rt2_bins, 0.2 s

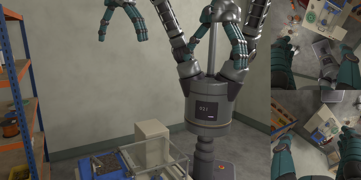R 616 -406 1517, 0 0 -100, 0 100 0, 202, tips 0 -119 232, 37 116 235, 0 116 235, -37 116 235. L 658 35 1420, 11 -9 -99, -36 -93 5, 202, tips 0 120 232, 37 -117 234, 0 -117 234, -37 -117 234. Camera 1572 83 1561, -87 -39 -30, -39 92 -3

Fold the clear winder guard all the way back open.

0 128 128 128 128 128 128 0 128 128 128 128 128 128 128 128 128 128 128 128 129 123 101 125 116 101 0 128 128 128 128 128 128 128 128 128 128 128 128
